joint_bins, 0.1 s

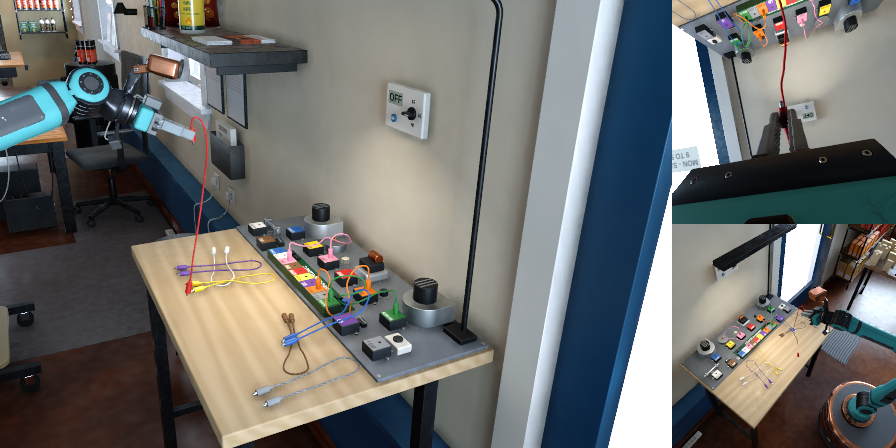R joints -1 -16 92 -33 48 36, 648 -82 473, 80 -39 -45, 44 90 0, 12. Camera -128 -1201 802, 70 61 -38, 66 -75 2

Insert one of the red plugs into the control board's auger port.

128 128 128 128 128 128 1
